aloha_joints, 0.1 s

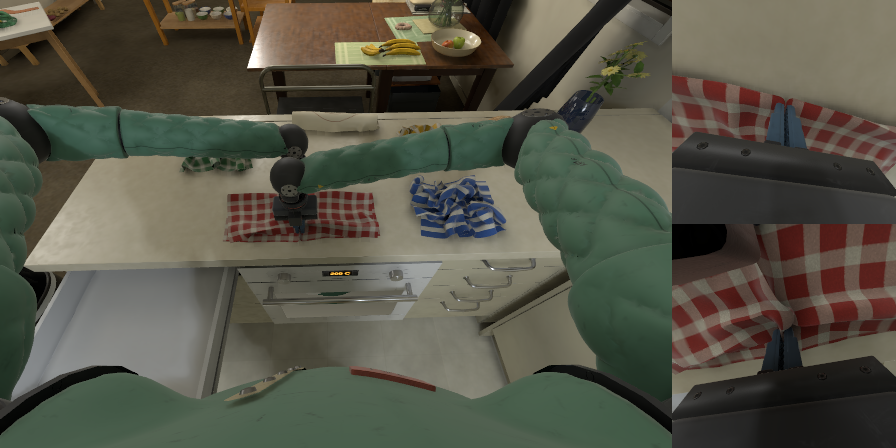R joints 74 19 -101 111 -111 81 -87, 569 104 926, 0 0 -100, 4 -100 0, 3. L joints 80 39 -105 108 75 -73 -105, 691 113 926, 0 0 -100, 4 -100 0, 3. Torso joints 831. Base. Head 0 55. Camera 130 1 1582, 57 0 -82, 0 -100 0
[1.394, 0.676, -1.828, 1.880, 1.310, -1.267, -1.841, 0.02, 1.291, 0.339, -1.766, 1.938, -1.931, 1.408, -1.525, 0.03, 0.831, 0.000, 0.000, 0.000, -0.002, 0.959]

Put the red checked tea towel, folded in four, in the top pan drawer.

[1.392, 0.675, -1.829, 1.876, 1.309, -1.266, -1.842, 0.00, 1.290, 0.339, -1.766, 1.936, -1.930, 1.407, -1.527, 0.00, 0.831, 0.000, 0.000, 0.000, -0.002, 0.959]
